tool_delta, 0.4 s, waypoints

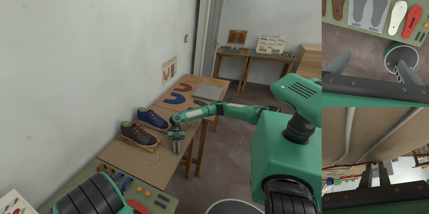R 86 802 723, 0 61 -79, 100 0 0, 16. L -103 450 118, 0 100 0, 40 0 91, 110. Base. Camera 817, -1 54 84, 100 2 0

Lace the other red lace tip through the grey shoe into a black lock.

R500500500500500500484 L500500500500500500500 B500500500
